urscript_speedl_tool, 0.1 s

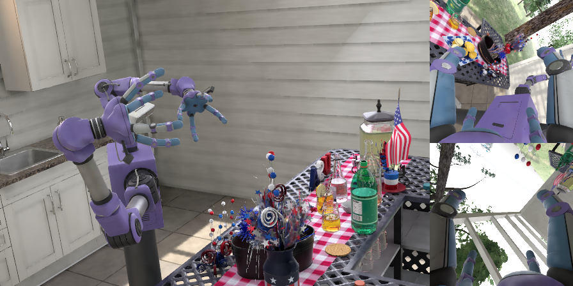R -166 323 1470, 95 -13 27, -29 -21 93, 195, tips 0 -110 179, 110 0 179, 0 109 179, -110 0 179. L -111 585 2363, 30 42 -86, 39 -87 -29, 195, tips 0 110 179, 110 0 179, 0 -110 179, -110 0 179. Camera 1056, -3 28 96, 100 9 0

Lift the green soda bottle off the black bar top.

speedl(in_tool([0.022, -0.044, 0.108, -0.55, -0.05, 0.14]), a=5) # right
rq_move(0) # right
set_thumb([0.000, 0.000, 0.000]) # right
set_index([0.000, 0.000, 0.000]) # right
set_middle([0.000, 0.000, 0.000]) # right
set_ring([0.000, 0.000, 0.000]) # right
speedl(in_tool([0.000, 0.000, 0.001, 0.00, 0.00, 0.00]), a=5) # left
rq_move(0) # left
set_thumb([0.000, 0.000, 0.000]) # left
set_index([0.000, 0.000, 0.000]) # left
set_middle([0.000, 0.000, 0.000]) # left
set_ring([0.000, 0.000, 0.000]) # left
